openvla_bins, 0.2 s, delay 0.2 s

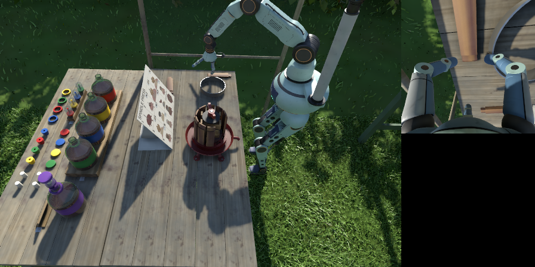R 61 -456 1745, 0 57 82, -58 67 -46, 109, tips 0 -31 146, 37 22 147, -98 57 127. Base. Camera 1165, 3 -61 -79

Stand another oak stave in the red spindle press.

129 130 131 125 127 128 196 128 128 128 128 128 128 128 128 128 128 128 128
